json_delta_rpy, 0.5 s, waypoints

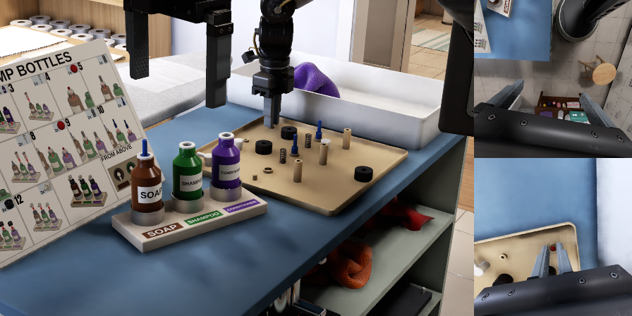R 547 -531 23, 0 0 -100, -24 -97 0, 16. L 389 359 405, 0 0 -100, -91 42 0, 110. Base. Camera 80 1046 650, 30 -86 -40, -94 -34 3

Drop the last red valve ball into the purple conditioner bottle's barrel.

{"right": {"position": {"x": -0.5, "y": 0.5, "z": -0.1}, "grip": 0.09}, "left": {"position": {"x": -0.1, "y": 0.1, "z": 0.0}}}
